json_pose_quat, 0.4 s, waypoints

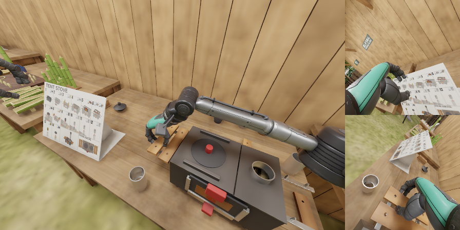R 518 25 167, -3 -6 -100, 53 84 -7, 34, tips 14 23 124, 24 71 125, 6 71 125, -11 43 55, -22 42 51. L 558 421 375, 47 0 -88, -88 0 -47, 34, tips 15 -22 124, 24 -72 126, 6 -71 125, -10 -40 66, -21 -39 60. Base. Head -3 23. Camera 206 -5 536, 79 -5 -61, -5 -100 1
{"right": {"position": [0.518, 0.025, 0.167], "rotation": [0.005, -0.279, -0.960, 0.034], "gripper": 0.034, "thumb": [0.014, 0.023, 0.124], "index": [0.024, 0.071, 0.125], "middle": [0.006, 0.071, 0.125], "ring": [-0.011, 0.043, 0.055], "little": [-0.022, 0.042, 0.051]}, "left": {"position": [0.558, 0.421, 0.375], "rotation": [0.171, -0.687, 0.685, -0.175], "gripper": 0.034, "thumb": [0.015, -0.022, 0.124], "index": [0.024, -0.072, 0.126], "middle": [0.006, -0.071, 0.125], "ring": [-0.010, -0.040, 0.066], "little": [-0.021, -0.039, 0.060]}, "base": [0.000, 0.000, 0.000], "head": [-0.051, 0.401]}

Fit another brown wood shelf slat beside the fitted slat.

{"right": {"position": [0.519, 0.026, 0.167], "rotation": [0.006, -0.277, -0.960, 0.034], "gripper": 0.021, "thumb": [0.014, 0.021, 0.124], "index": [0.024, 0.072, 0.125], "middle": [0.006, 0.072, 0.125], "ring": [-0.011, 0.044, 0.055]}, "left": {"gripper": 0.035, "index": [0.024, -0.071, 0.126], "ring": [-0.010, -0.041, 0.066]}, "base": [0.000, 0.000, 0.001]}
